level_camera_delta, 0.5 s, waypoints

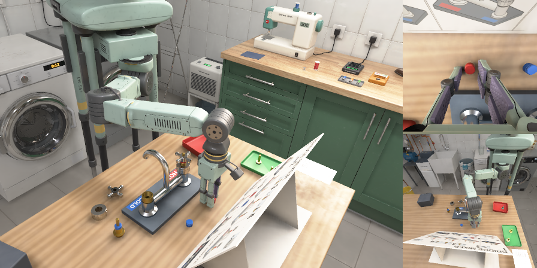R 67 660 648, 0 100 -1, -59 -1 -80, 30. Base. Camera 681, 3 56 83, 100 -6 0

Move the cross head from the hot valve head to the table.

R457374532500512500540 B500500500
